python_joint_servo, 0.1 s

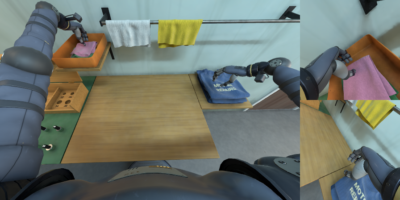R joints 35 73 -31 82 -68 60 131, 544 -442 1023, 11 17 -98, 74 64 20, 37, tips 15 21 124, 21 72 125, 4 73 125, -13 73 122, -28 76 109. L joints 93 20 -50 12 61 -54 -14, 821 379 1151, 18 0 -98, -98 1 -18, 30, tips 15 -24 124, 21 -69 125, 4 -69 125, -13 -70 122, -28 -72 109. Torso joints 753. Base. Head -3 54. Camera 123 -4 1454, 58 -3 -81, -5 -100 0
right.servo_j([0.615, 1.279, -0.535, 1.433, -1.182, 1.049, 2.294])
right.gripper.move(0.037)
right.move_thumb(0.015, 0.021, 0.124)
right.move_index(0.021, 0.072, 0.125)
right.move_middle(0.004, 0.073, 0.125)
right.move_ring(-0.013, 0.073, 0.122)
right.move_little(-0.028, 0.076, 0.109)
left.servo_j([1.619, 0.348, -0.878, 0.208, 1.058, -0.943, -0.240])
left.gripper.move(0.030)
left.move_thumb(0.015, -0.024, 0.124)
left.move_index(0.021, -0.069, 0.125)
left.move_middle(0.004, -0.069, 0.125)
left.move_ring(-0.013, -0.070, 0.122)
left.move_little(-0.028, -0.072, 0.109)
torso.move(0.753)
base.move(0.000, 0.000, 0.000)
head.move(-0.049, 0.951)

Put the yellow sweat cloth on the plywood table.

right.move_thumb(0.015, 0.020, 0.124)
right.move_middle(0.004, 0.074, 0.125)
right.move_ring(-0.013, 0.074, 0.122)
left.servo_j([1.616, 0.355, -0.879, 0.227, 1.055, -0.947, -0.230])
left.gripper.move(0.031)
left.move_thumb(0.015, -0.023, 0.124)
left.move_index(0.021, -0.070, 0.125)
left.move_middle(0.004, -0.070, 0.125)
head.move(-0.048, 0.951)
